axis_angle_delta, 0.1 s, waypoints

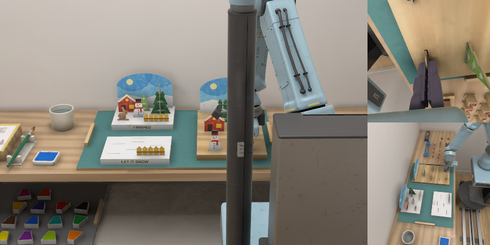R 431 130 53, -1 0 -100, 100 2 -1, 1. Camera -1137 251 846, 91 4 -42, 3 -100 -2

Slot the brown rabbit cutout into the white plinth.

position: -0.1 0.0 1.5; rotation: 0.21 -0.93 0.31 0.5; gripper: 0.0
